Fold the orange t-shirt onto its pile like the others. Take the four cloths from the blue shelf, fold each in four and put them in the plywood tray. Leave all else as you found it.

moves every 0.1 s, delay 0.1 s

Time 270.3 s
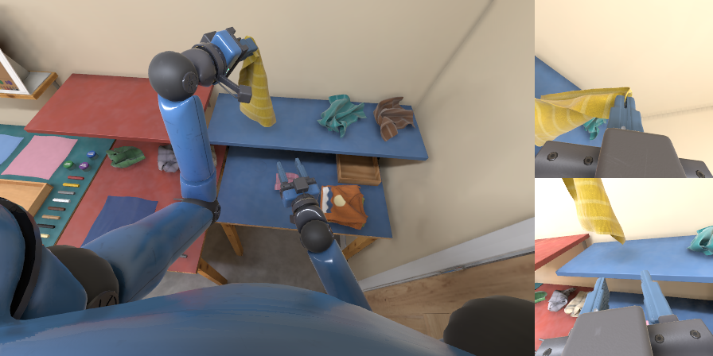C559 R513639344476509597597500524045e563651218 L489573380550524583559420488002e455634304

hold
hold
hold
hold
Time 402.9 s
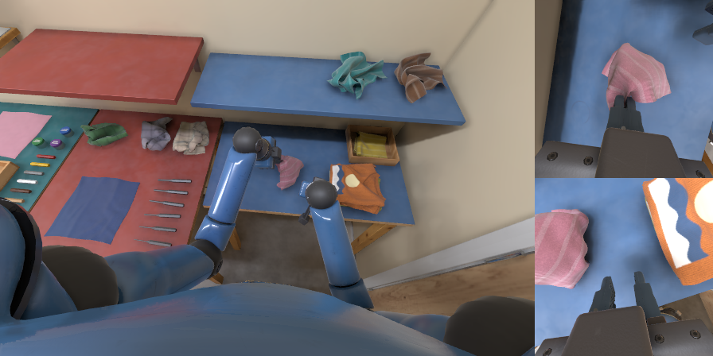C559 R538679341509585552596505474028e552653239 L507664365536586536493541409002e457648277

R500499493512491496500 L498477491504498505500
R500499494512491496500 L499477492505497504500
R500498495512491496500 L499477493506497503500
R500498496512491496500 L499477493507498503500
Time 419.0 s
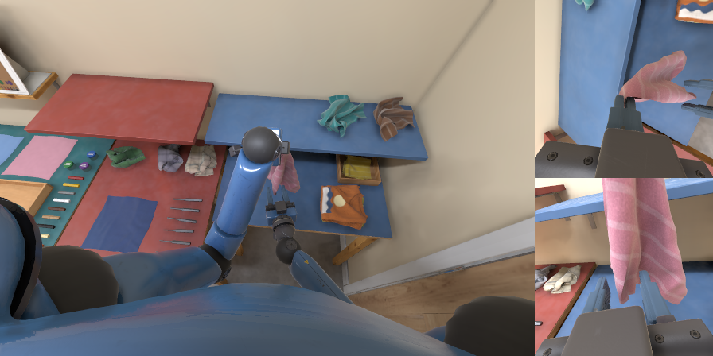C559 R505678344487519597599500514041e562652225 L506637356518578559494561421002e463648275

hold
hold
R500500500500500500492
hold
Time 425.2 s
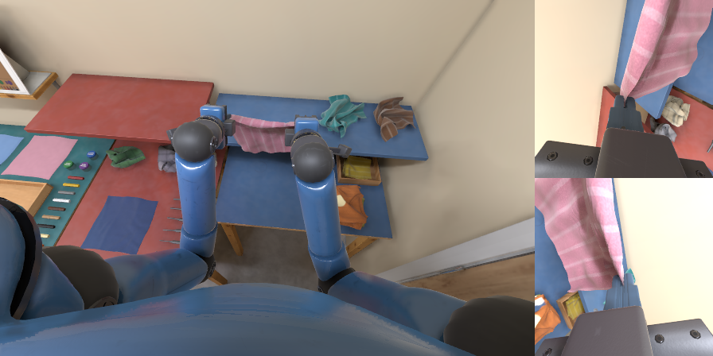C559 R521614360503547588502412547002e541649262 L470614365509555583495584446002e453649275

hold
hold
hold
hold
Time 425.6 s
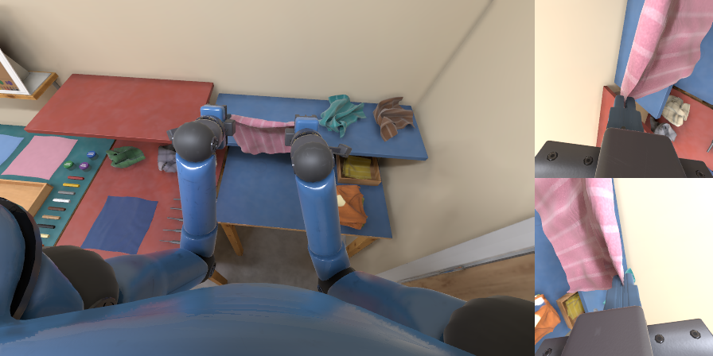C559 R521614360503547588502412547002e540649263 L470614365508554583495584446002e453649275

L500500500
hold
hold
hold
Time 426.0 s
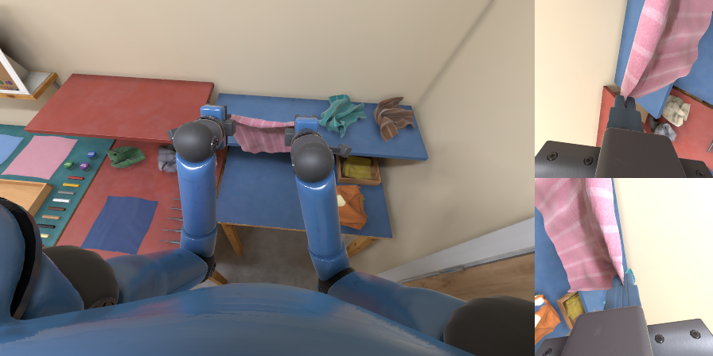C559 R521614360503547588502412547002e541649263 L470614365509555583495584446002e453649275

hold
hold
hold
hold
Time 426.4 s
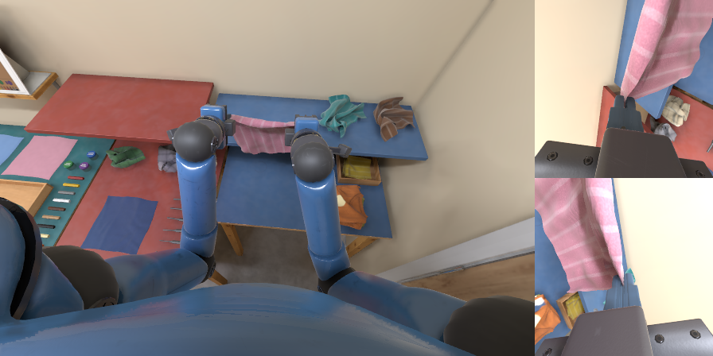C559 R521614360503547588502412547002e541649263 L470614365509555583495584446002e453649275

hold
R501514500498501500500 L500509500499501500500
R501527500496501500500 L499519500498501500500
R500530500496501500500 L499522500498500501500
R500528500496501500500 L499520501498500501500
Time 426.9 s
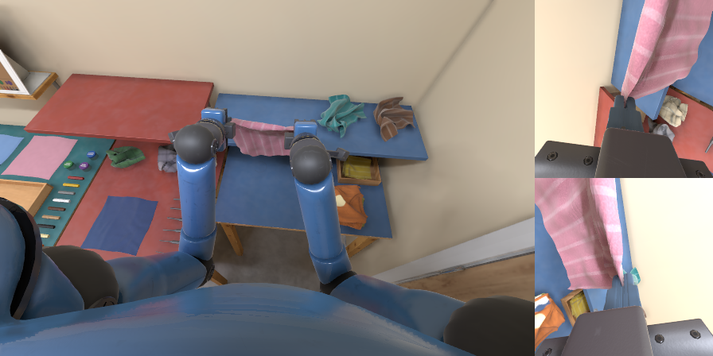C559 R521622360504550586502414550002e543650258 L469619365509556582494583444002e451650270

R501525501495501500500 L499518501497500500500
R501522501495501500500 L500518501497500500500
R501519502495501500500 L500516502497500500500
R501516503496501500500 L500513503497500500500
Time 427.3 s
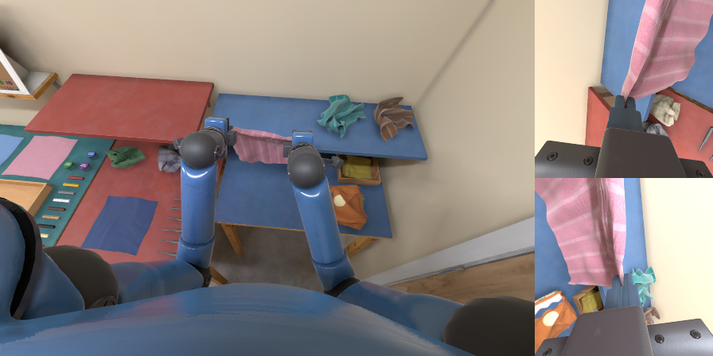C559 R521633360505556583503417556002e544651256 L469628366509560580493580441002e450651267

R501514505496501500500 L500511506497500501500
R501512508497501500500 L501510509497500501500
R501509513497500500500 L501510513497500500500
R502508516497500500500 L501509516497500500500
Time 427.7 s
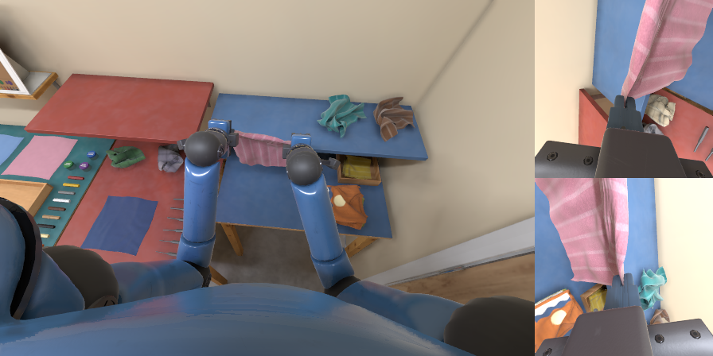C559 R521639364506560579504420560002e544650259 L470633369508564577493577437002e451651269

R502507517497500500500 L501507517497500500500
R502505517497500500500 L502504517498500500500
R502503516497500500500 L502503516498500500500
R502502514 L502502515
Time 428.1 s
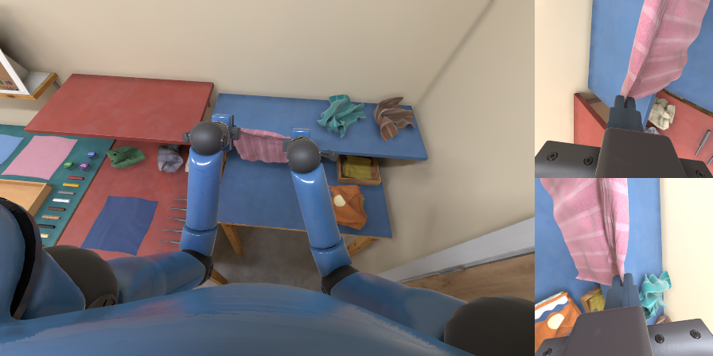C559 R522641370506564577504423564002e543649263 L470636376508566574493575434002e452649274

R502502513499500500500 L501502514499500501500
R501502514499500500500 L501501513499500501500
R501501514499500500500 L501501513499500500500
R502501514499500500500 L502502514499500500500
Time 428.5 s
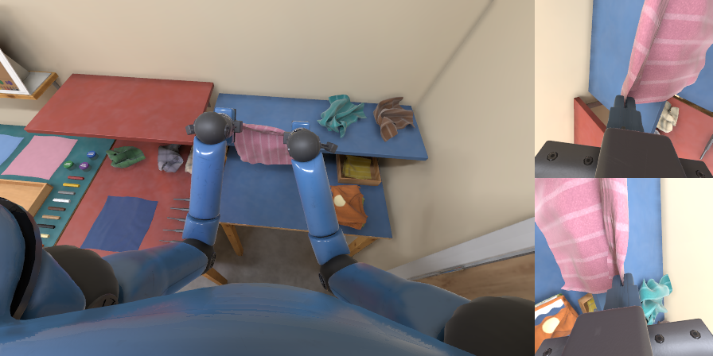C559 R523642378506566575504424565002e541646270 L471637383508568573492573432002e453647281

R502502514498500500500 L502502514498500500500
R502501514 L501501514
R502501514499500500500 L501500514499500500500
R501500514499500500500 L501500514499500500500
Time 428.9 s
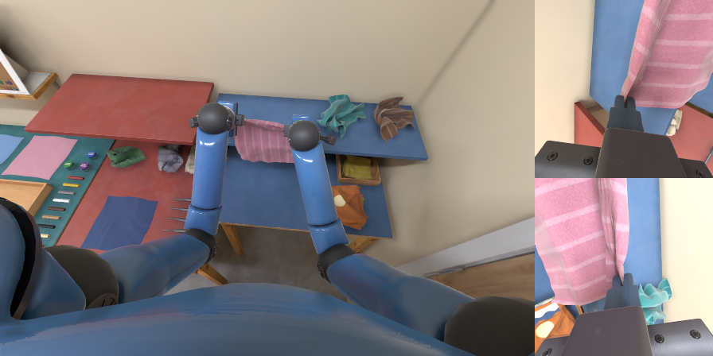C559 R524643383506567574504426567002e541644274 L472638389508570571492572431002e453645285

R501500513499500500500 L501500514499500500500
R502500513499500500500 L501500513499500500500
R502500514499500500500 L502500513499500500500
R501500513499500500500 L502500512499500501500
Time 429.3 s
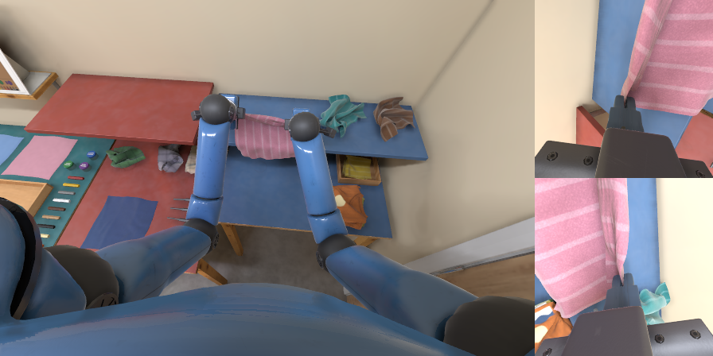C559 R524643391506568573505427568002e540641281 L472638396508571570492570429002e455642292

R501500507499500500500 L501500507
L500500502
hold
hold
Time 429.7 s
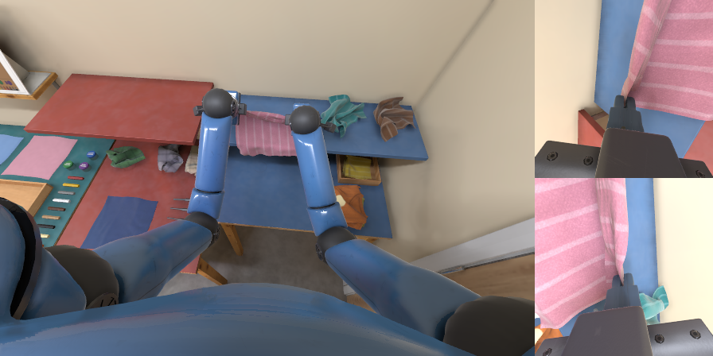C559 R525644393506569572505428569002e540640282 L473638399507572569492570429002e455641293

hold
hold
L500500500499500500500
hold
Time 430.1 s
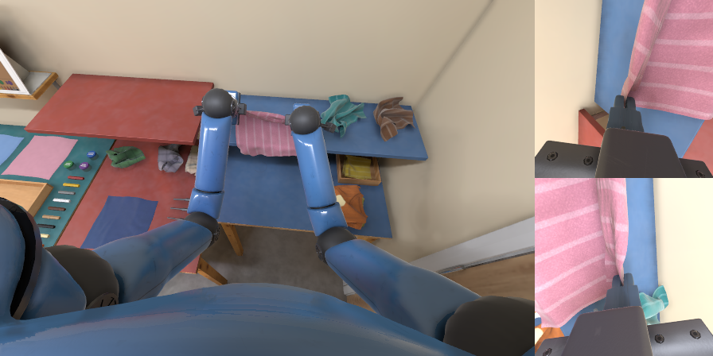C559 R525644393506569572505428569002e540640283 L473638399507572569492570429002e455641294

hold
hold
hold
hold
hold
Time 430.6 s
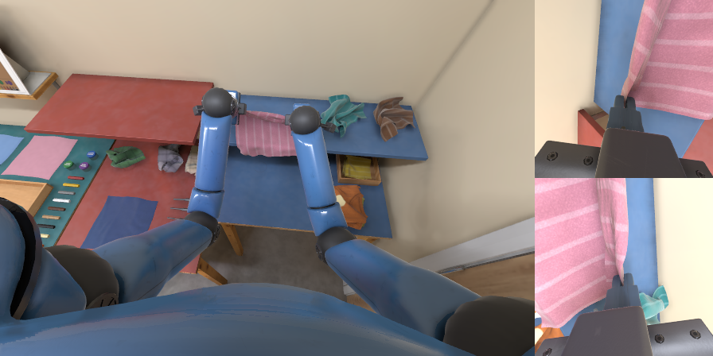C559 R525644393506569572505428569002e540640282 L473638399507572569492569428002e455641294

hold
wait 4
R502500502499500500500 L502499503
R504500504498501501500 L504499507499501500500
R504500504498501501500 L505500508
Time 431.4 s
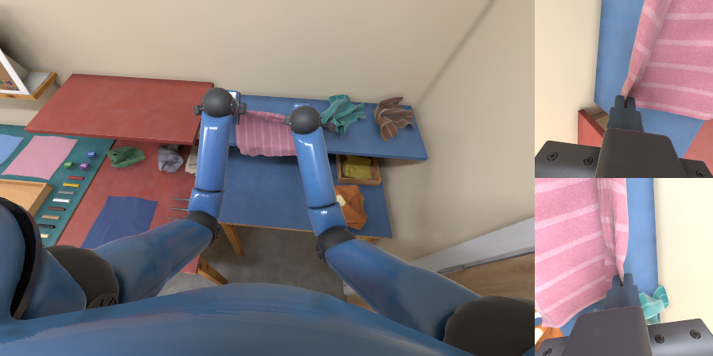C559 R525644394505570572505428569002e540640283 L473638399508572569492569428002e455641294

R504499504498501500500 L504500508499501500500
R504499504498501500500 L504499508
R504499504498501500500 L504499507499500500500
R505500504498501500500 L505500507498501500500
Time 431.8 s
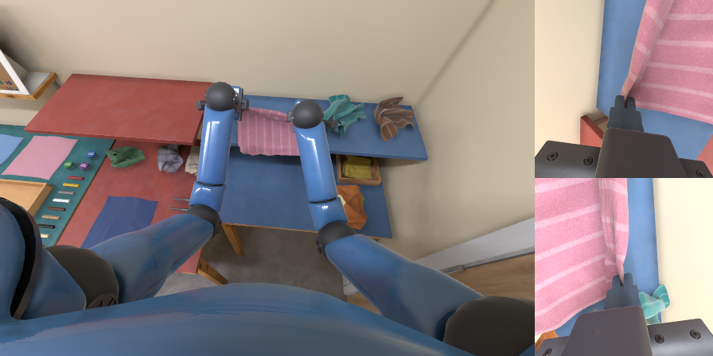C559 R527644395506572569506430572002e540638285 L475638403509573568491568428002e456638297

R505499504 L505499507
R504500503498501500500 L504499508
R503500503 L504500507499500500500
R502499502 L502500504
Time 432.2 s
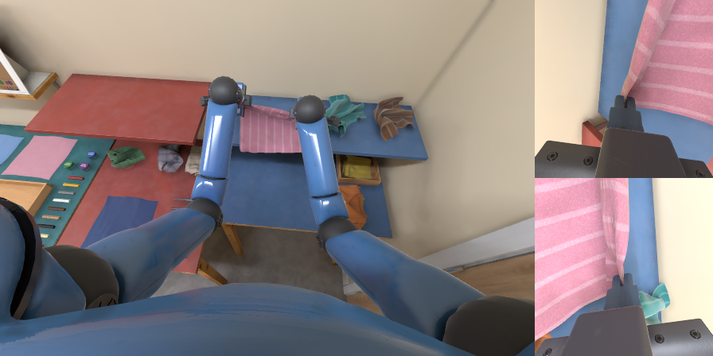C559 R529644397507574567508433574002e541636289 L477638407509574566490567426002e457635302

R501499501 L501499501
hold
hold
hold
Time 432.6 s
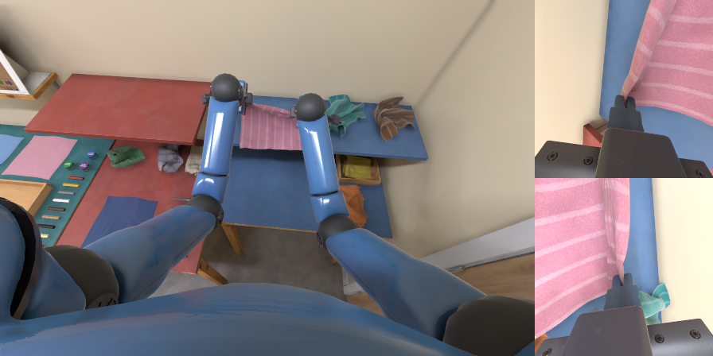C559 R529644398507574567508433574002e541636289 L478638408509575566490566426002e458635302

hold
R500500500499500501500
hold
R500500499500500500500
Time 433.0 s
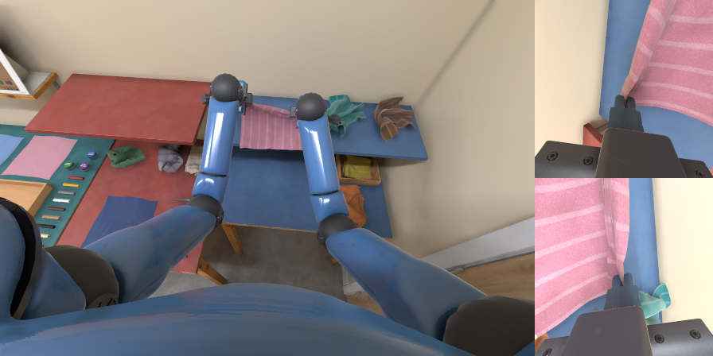C559 R529644398506575566508433574002e541636289 L478638408509575566490566426002e458635302

R500500499
hold
hold
hold
R501501498497500500500 L500503496498500500500
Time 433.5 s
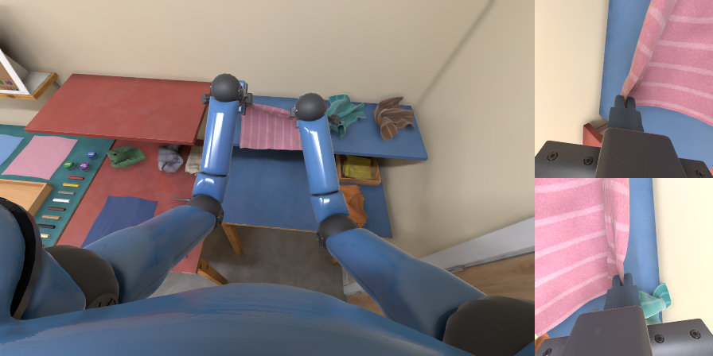C559 R529644398507574567508433574002e541636289 L478638408509575566490566426002e458635302

R501503497494499500500 L500506491497500500500
R501503496494498501500 L500507489497500500500
R502503496494498501500 L500507489496500501500
R502502496494499500500 L500506489496500501500
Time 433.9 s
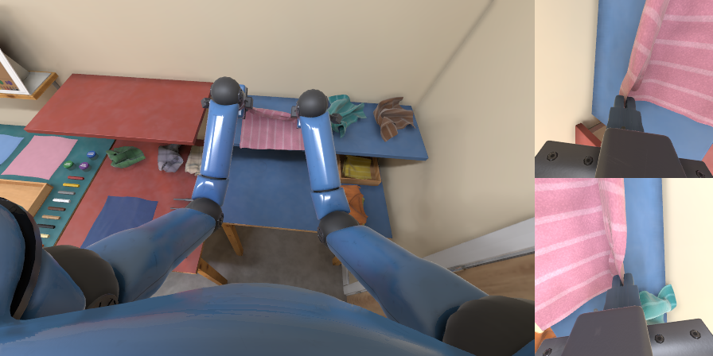C559 R530645396504580560507440580002e542634291 L478641404509578562490563423002e457636300

R501502495493499500500 L500506489496499500500
R501503495493499501500 L501506489496499500500
R501503496494499501500 L500506488495499501500
R501502496495499500500 L500506488495499501500
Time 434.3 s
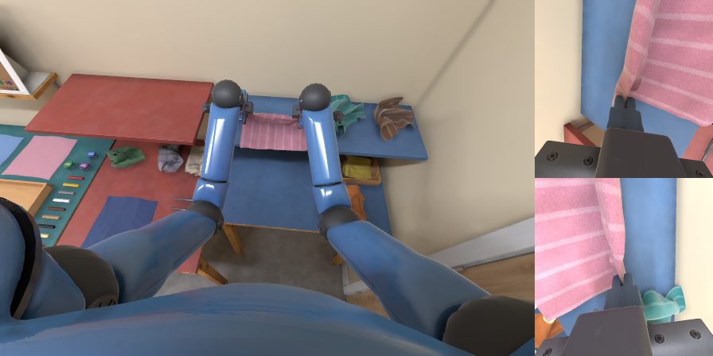C559 R530646395503585552506448585002e542632294 L478644399507582557490557419002e458637299

R501502495494500500500 L500506488495499500500
R502503495494500500500 L500505488495499500500
R502502495494499500500 L500505488495499501500
R501501496495499500500 L500505488494499501500
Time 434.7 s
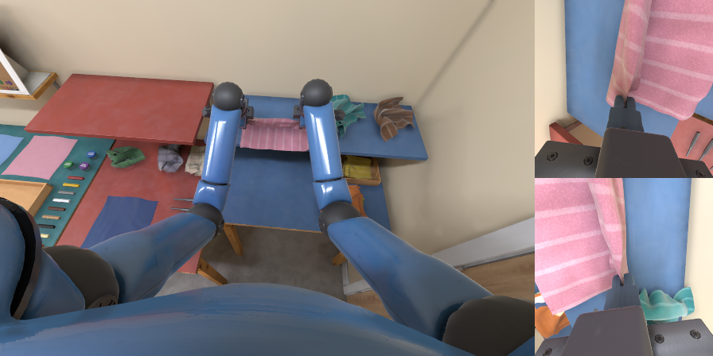C559 R531648393502590544505456589002e542631296 L478646393506586551491551415002e458638298

R501501496495500500500 L500505488495499501500
R501502497 L500503493497499500500
hold
hold
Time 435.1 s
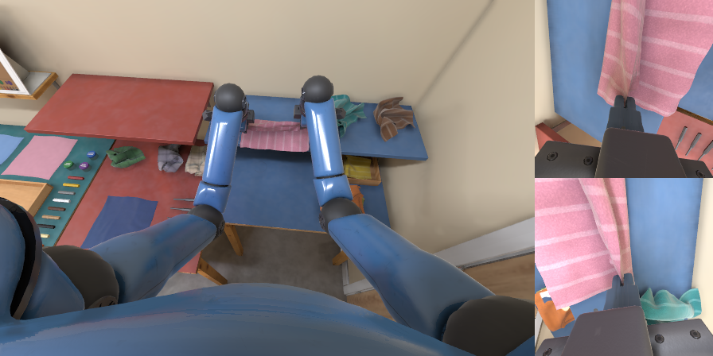C559 R531648391502591540505460591002e542630297 L478648390505588547492547412002e458638297

hold
hold
hold
hold
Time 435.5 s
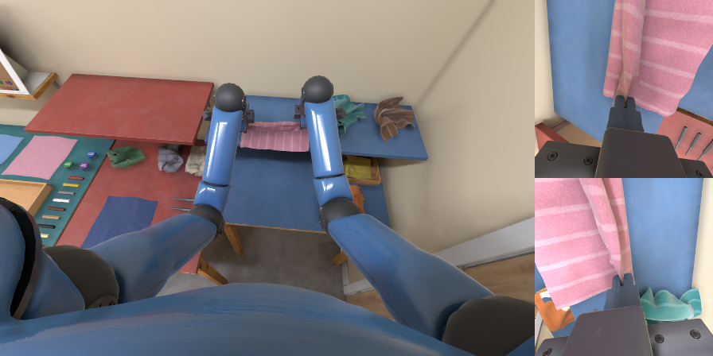C559 R531648392502591540505459591002e542630297 L478648390505588547492547412002e458638297

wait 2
R501497495497500501500 L500500496499500501500
R501495491494500501500 L500501493498500501500
R501496491494501500500 L500502493498500501500
R501497493494501500500 L500502493498500500500
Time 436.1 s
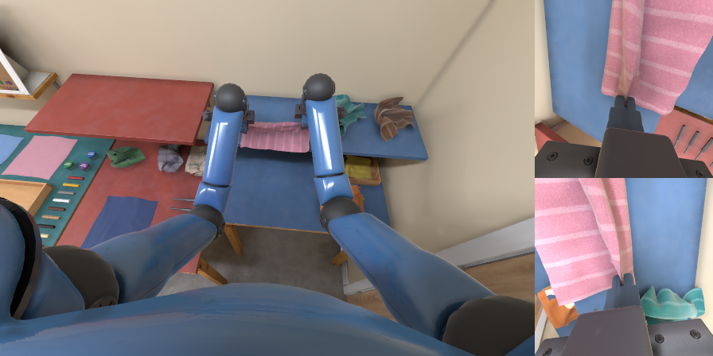C559 R531647389501593536506464593002e542628298 L478648388504589545492545411002e458639296

R501498495494501500500 L500502494497500500500
R501499496494501500500 L500502496497499501500
R500500498496500500500 L500502497
R501501500498500500500 L500503497499500500500
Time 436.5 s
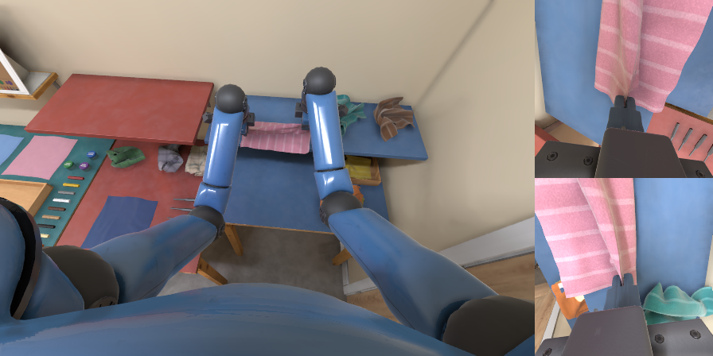C559 R531646387502596527507472596002e542626301 L478649386503591542492542410002e459639296

R501504500498500500500 L500503496
R501505501 L500502496
R501505502499500500500 L500503498499500501500
R501506502498500500500 L500503499
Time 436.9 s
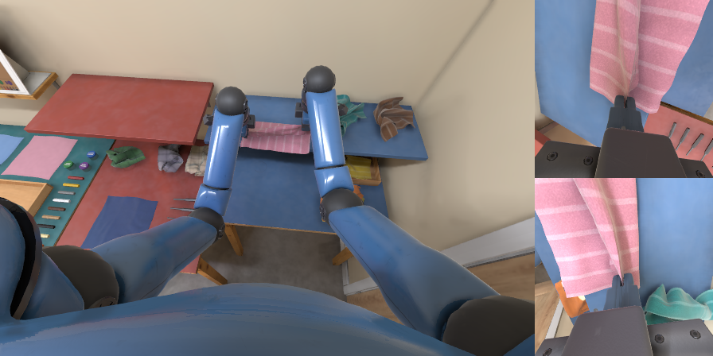C559 R532648388502597525507475597002e542625302 L478651385504591541492542409002e458639295

hold
hold
R500500500
hold
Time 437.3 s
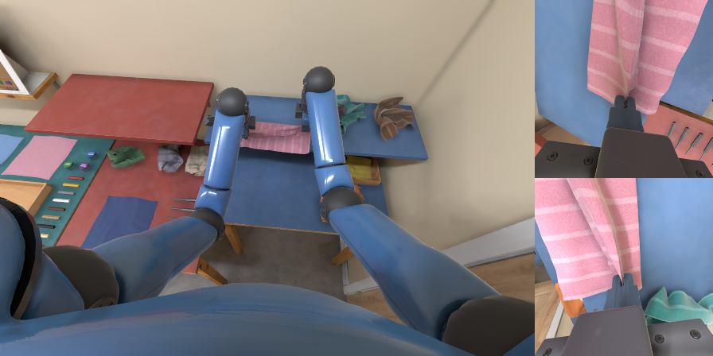C559 R532650388501597524507476597002e542625302 L478651385503591541492541409002e458639295

hold
R500499499500500500510 L499500499500500500510
R500499498501500500505 L500500499500500500506
R500500496503500500511 L500500500500500500508
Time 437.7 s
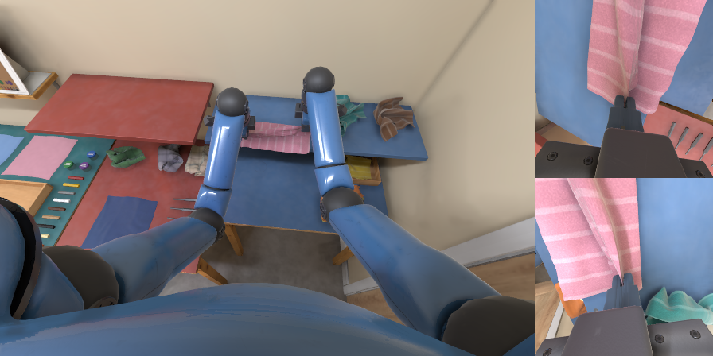C559 R532650388501597524507476597002e542625302 L478651385503591541492541409002e458640295

R500500495
R499500494501500500512 L500499498500500500513
R499499494501500500500 L500499497
R499501493501500500516 L500500497500500500514
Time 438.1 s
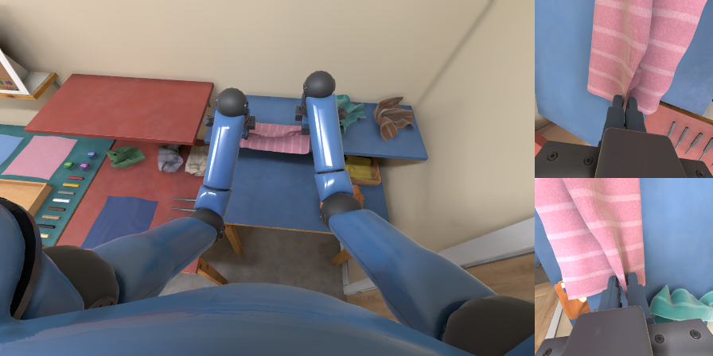C559 R532650386501596527507473596021e543628299 L478651384503591541492541409015e458640295

R499501493 L500500497
R499501494501500500507 L499500496500500500505
R500500494 L499499495
R500501493501500499508 L500499495500500500504
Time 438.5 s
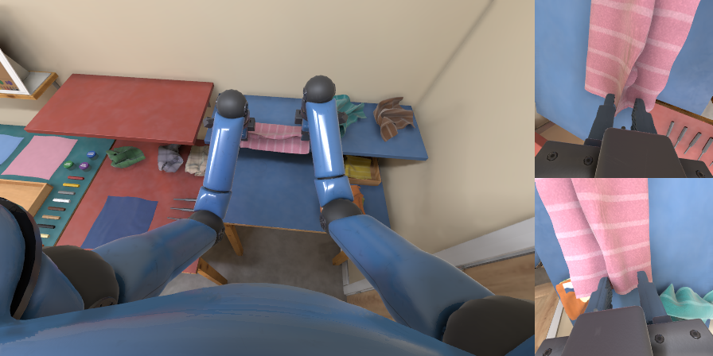C559 R531650383501596528507472596036e543631296 L478651383503591541492541409026e458640294

R500501494 L500500496
R499501495501500500508 L500500496500500500505
R500500496 L499499496
R500500496501500500507 L499499497500500500505
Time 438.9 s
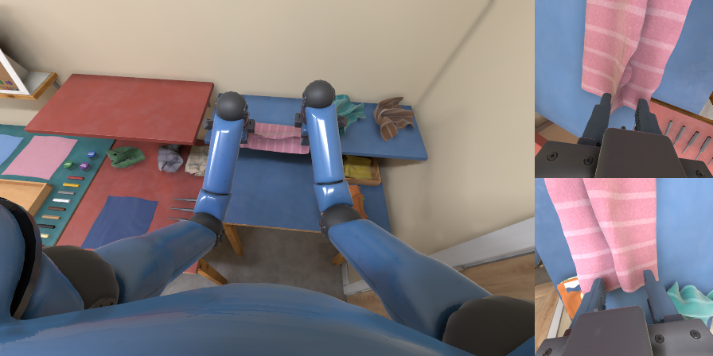C559 R531651380502595530507470595052e543633294 L478651381503591541492541409035e458641292

R500500497 L500500498
R500500498501500500500
L500500499
hold
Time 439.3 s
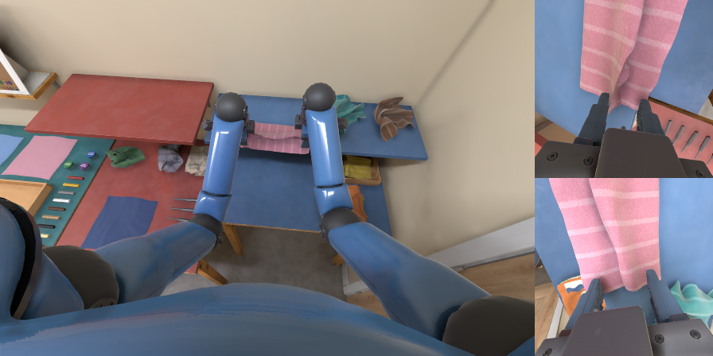C559 R531651380502595531507469595059e543634292 L478651380503591541492541409040e458641292

R500500500
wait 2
R500490498505500500497 L500491499504500499500
R500482497511500499500 L500483497507500499500
R499483495513500499500 L500484494508500499500
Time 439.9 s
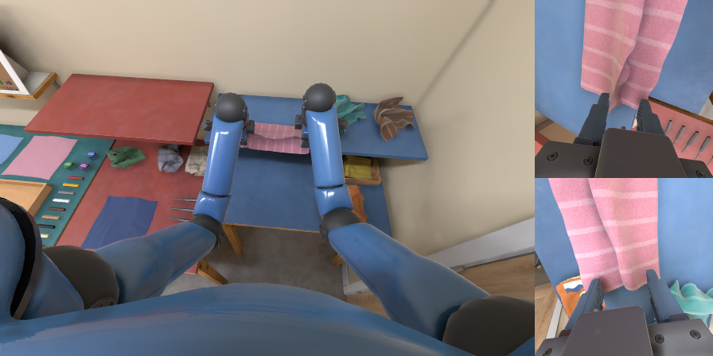C559 R531648379502593536507464593059e543635289 L478649380504590544492545411040e458642290

R499488493512500499495 L499489493509500499500
R499494489513500499500 L499495491512500499500
R498499486515501499500 L499499489515500499500
R498501482516501499500 L499500485516501498500
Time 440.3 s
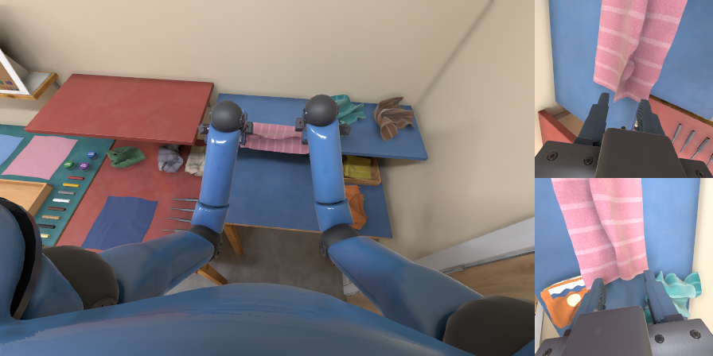C559 R531644376504584554506446584052e543643278 L477645377505581558493559419040e455647280

R498501478516500498496 L499501481516501498500
R498501475516501498500 L499501480516500499500
R498501475516501499497 L499502481516500499500
R498502479516500499500 L499502484516501498500
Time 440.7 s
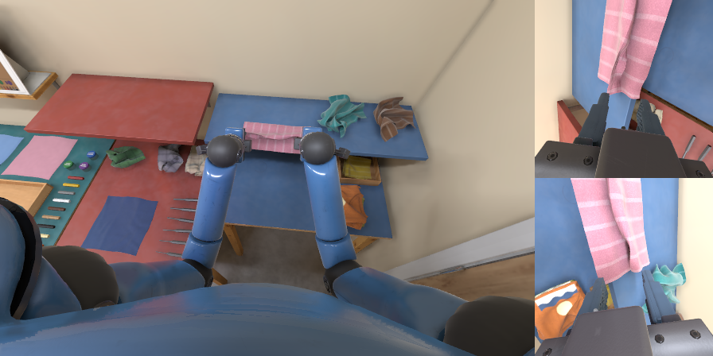C559 R530644366506568573506427568045e546651257 L477645369507564576494577436040e449653259

R499503484515500499500 L500503487515501498500
R499504488514501499500 L500504490513501499500
R499506491514501499497 L500505493512501499500
R499508492513501499500 L500507494511501498500
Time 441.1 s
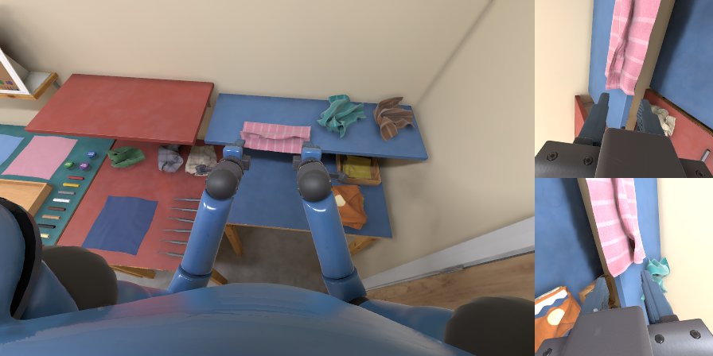C559 R529646359508549587505413549042e552653240 L477647364510546588495589454040e443653243

R500509492513501498500 L500509494511501498500
R500511493513500498500 L500510495511501499500
R500513494513500499497 L501510495511501499500
R501514496513501499500 L501511497510501499500
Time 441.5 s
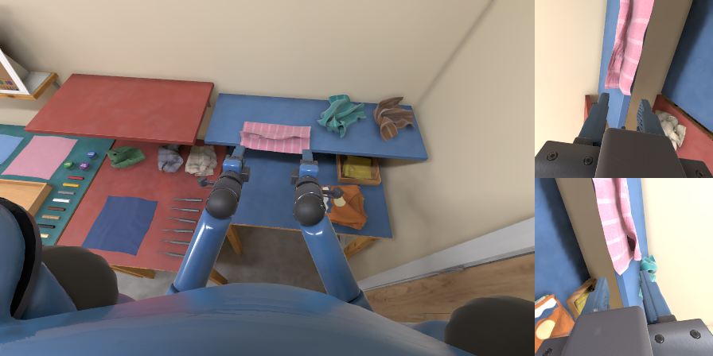C559 R529650356510531595503405531039e557653229 L477651361512530595496595470040e439652233

R500514497512500499500 L500512498510501499500
R499509499507500499500 L500508499506501499500
hold
hold
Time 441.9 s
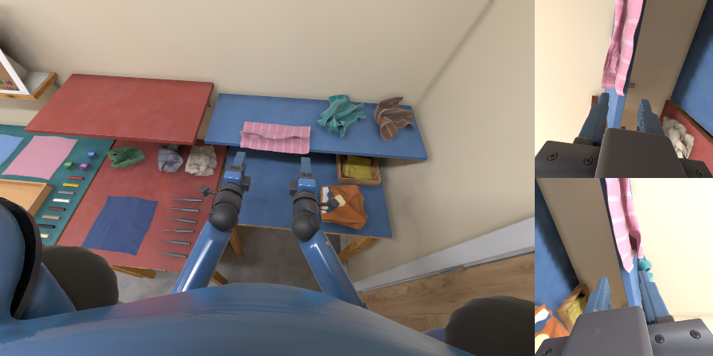C559 R529655355511517598502402517039e558652226 L477655360514519597497598481040e437651230

hold
R502500511501500500500 L501500511502500500500
R504500521 L501501522504500500503
R504500524501500500500 L501502524504500500500
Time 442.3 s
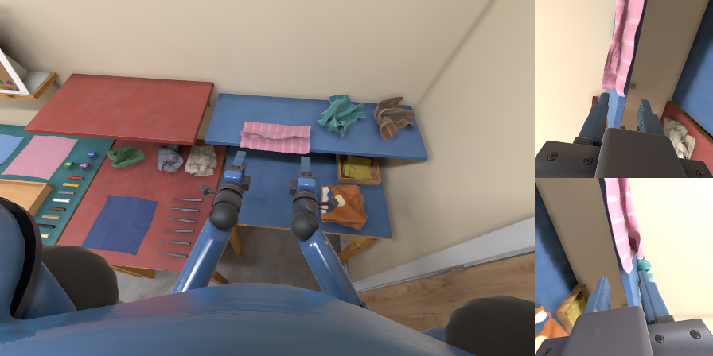C559 R529655358511516598502401516039e556653230 L477655364514517598497599483040e440652234

R503501522502500500500 L501501521503500499504
R502501517 L501501517503500499500
R502500512501500500500 L501500513504500500500
R501499508 L501499509
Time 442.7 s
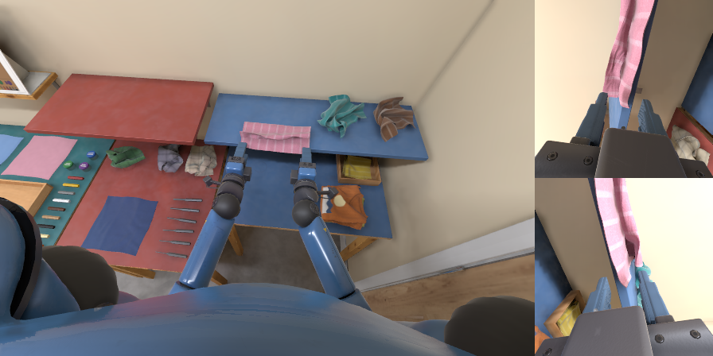C559 R531655366511515598502401515039e554653233 L478656371514513598498599487044e442652238

R501499506 L501499507
R500499505 L501499506
R500500504 L500501505
hold
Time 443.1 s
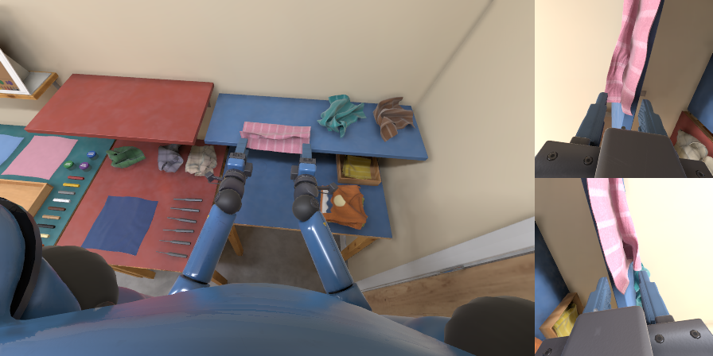C559 R531655369511514598502401514039e553653237 L478655375514510598498599490044e443653242

hold
R500499500500500500494 L500499499500500500493
hold
L500499500
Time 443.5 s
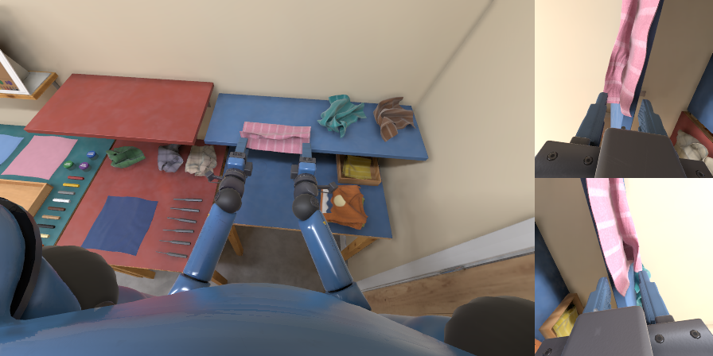C559 R531655370511514598502401514039e553653237 L478656376514510598498599490044e443653243

hold
hold
hold
R500500499500500500493 L500500499500500500492
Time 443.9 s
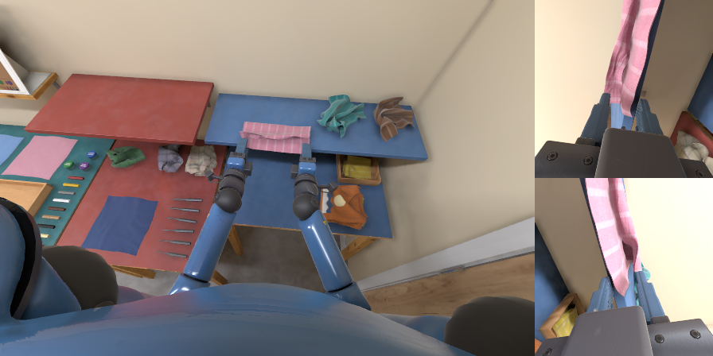C559 R531655370511514598502401514033e553653237 L478656376514510598498599490037e443653243

L500499499
hold
hold
R499499500500500500493 L500500500500500500493
